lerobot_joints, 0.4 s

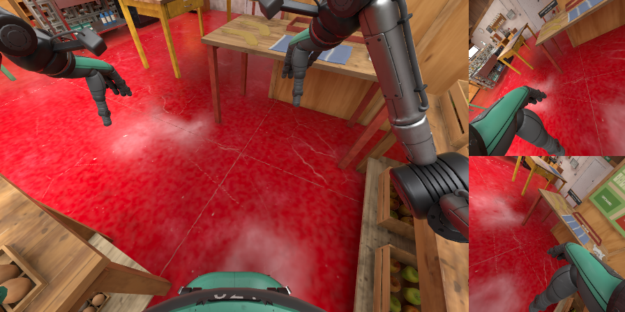R joints 59 26 -30 114 33 -113 40, 510 -132 1089, 0 0 -100, 100 0 0, 96, tips 15 -12 123, 21 106 124, 4 106 125, -13 107 122, -28 104 102. L joints 40 52 -12 119 50 -96 30, 495 289 1047, 0 0 -100, -100 0 0, 96, tips 15 12 123, 21 -106 124, 4 -106 125, -12 -107 122, -28 -104 102. Torso joints 269. Base. Head 0 46. Camera 120 1 1316, 62 0 -78, 0 -100 0
{"right_j1.pos": 59.2, "right_j2.pos": 25.6, "right_j3.pos": -29.9, "right_j4.pos": 114.2, "right_j5.pos": 32.9, "right_j6.pos": -112.9, "right_j7.pos": 39.6, "right_grip.pos": 100, "right_thumb_x.pos": 15.0, "right_thumb_y.pos": -12.0, "right_thumb_z.pos": 123.1, "right_index_x.pos": 21.1, "right_index_y.pos": 105.6, "right_index_z.pos": 124.2, "right_middle_x.pos": 4.0, "right_middle_y.pos": 106.3, "right_middle_z.pos": 125.3, "right_ring_x.pos": -12.5, "right_ring_y.pos": 106.7, "right_ring_z.pos": 121.6, "right_little_x.pos": -28.1, "right_little_y.pos": 104.4, "right_little_z.pos": 102.2, "left_j1.pos": 39.5, "left_j2.pos": 51.8, "left_j3.pos": -12.0, "left_j4.pos": 118.9, "left_j5.pos": 49.5, "left_j6.pos": -96.3, "left_j7.pos": 29.7, "left_grip.pos": 100, "left_thumb_x.pos": 15.1, "left_thumb_y.pos": 12.0, "left_thumb_z.pos": 123.1, "left_index_x.pos": 21.1, "left_index_y.pos": -105.7, "left_index_z.pos": 124.2, "left_middle_x.pos": 4.0, "left_middle_y.pos": -106.2, "left_middle_z.pos": 125.3, "left_ring_x.pos": -12.5, "left_ring_y.pos": -106.9, "left_ring_z.pos": 121.5, "left_little_x.pos": -28.1, "left_little_y.pos": -104.4, "left_little_z.pos": 102.2, "t1.pos": 268.6, "forward.pos": 0.0, "left.pos": 0.0, "turn_left.pos": 0.0, "pan.pos": 0.0, "tilt.pos": 45.8}

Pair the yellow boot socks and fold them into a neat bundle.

{"right_j1.pos": 59.2, "right_j2.pos": 25.6, "right_j3.pos": -30.0, "right_j4.pos": 114.1, "right_j5.pos": 32.8, "right_j6.pos": -112.8, "right_j7.pos": 39.6, "right_grip.pos": 100, "right_thumb_x.pos": 14.9, "right_thumb_y.pos": -12.0, "right_thumb_z.pos": 123.1, "right_index_x.pos": 21.1, "right_index_y.pos": 105.6, "right_index_z.pos": 124.3, "right_middle_x.pos": 3.9, "right_middle_y.pos": 106.3, "right_middle_z.pos": 125.3, "right_ring_x.pos": -12.6, "right_ring_y.pos": 106.7, "right_ring_z.pos": 121.6, "right_little_x.pos": -28.1, "right_little_y.pos": 104.3, "right_little_z.pos": 102.2, "left_j1.pos": 39.5, "left_j2.pos": 51.8, "left_j3.pos": -12.0, "left_j4.pos": 118.9, "left_j5.pos": 49.5, "left_j6.pos": -96.2, "left_j7.pos": 29.7, "left_grip.pos": 100, "left_thumb_x.pos": 15.1, "left_thumb_y.pos": 12.0, "left_thumb_z.pos": 123.1, "left_index_x.pos": 21.1, "left_index_y.pos": -105.7, "left_index_z.pos": 124.2, "left_middle_x.pos": 4.0, "left_middle_y.pos": -106.2, "left_middle_z.pos": 125.3, "left_ring_x.pos": -12.5, "left_ring_y.pos": -106.9, "left_ring_z.pos": 121.5, "left_little_x.pos": -28.1, "left_little_y.pos": -104.4, "left_little_z.pos": 102.2, "t1.pos": 268.5, "forward.pos": 21.1, "left.pos": -1.7, "turn_left.pos": -0.8, "pan.pos": 0.1, "tilt.pos": 45.8}
